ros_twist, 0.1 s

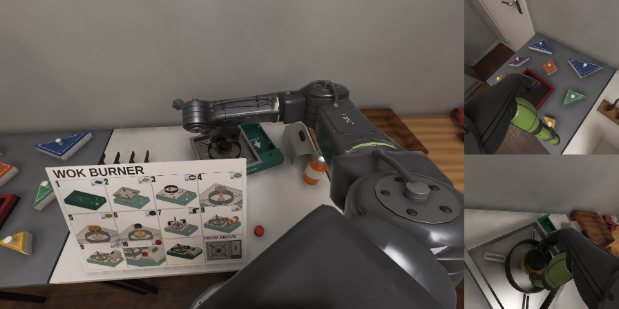R 486 -299 94, 2 -1 -100, 21 -98 1, 48, tips 15 15 124, 23 78 126, 6 78 126, -10 41 64, -22 40 57. L 615 331 320, -4 -41 -91, -84 -48 25, 96, tips 15 12 123, 21 -106 124, 4 -106 125, -13 -107 122, -28 -104 102. Base. Head -36 51. Camera 87 -44 614, 51 -37 -78, -59 -81 0

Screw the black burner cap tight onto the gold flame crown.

right_twist: {linear: {x: 0.000, y: 0.000, z: 0.000}, angular: {x: -0.05, y: 0.07, z: 1.86}}
right_gripper: {position: 0.048}
right_thumb: {thumb_x: 0.000, thumb_y: 0.000, thumb_z: 0.000}
right_index: {index_x: 0.000, index_y: 0.000, index_z: 0.000}
right_middle: {middle_x: 0.000, middle_y: 0.000, middle_z: 0.000}
right_ring: {ring_x: 0.000, ring_y: 0.000, ring_z: 0.000}
right_little: {little_x: -0.002, little_y: 0.000, little_z: 0.015}
left_twist: {linear: {x: 0.000, y: 0.000, z: 0.000}, angular: {x: 0.00, y: 0.00, z: 0.00}}
left_gripper: {position: 0.096}
left_thumb: {thumb_x: 0.000, thumb_y: 0.000, thumb_z: 0.000}
left_index: {index_x: 0.000, index_y: 0.000, index_z: 0.000}
left_middle: {middle_x: 0.000, middle_y: 0.000, middle_z: 0.000}
left_ring: {ring_x: 0.000, ring_y: 0.000, ring_z: 0.000}
left_little: {little_x: 0.000, little_y: 0.000, little_z: 0.000}
cmd_vel: {linear: {x: 0.000, y: 0.000}, angular: {z: 0.00}}
head: {pan: 0.00, tilt: 0.00}
